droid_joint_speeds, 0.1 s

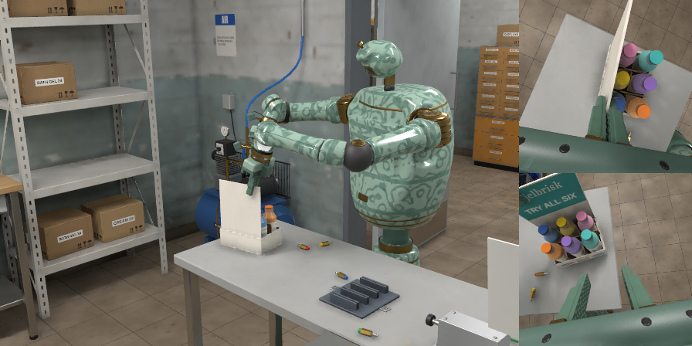R joints 80 61 -65 126 -137 95 10, 469 -215 260, 46 23 -86, 43 -90 0, 44. L joints 86 13 -73 71 -131 97 -34, 584 10 217, 18 -29 -94, -86 -51 0, 2. Torso joints 383. Base. Camera 1245 1675 765, -37 -89 -26, -92 39 -3

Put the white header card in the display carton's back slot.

[-0.01, 0.01, 0.00, 0.00, 0.01, -0.01, 0.00, 0.60, -0.06, -0.01, -0.02, -0.01, -0.02, -0.06, 0.02, 1.00, 0.000, 0.000, 0.000, 0.00]
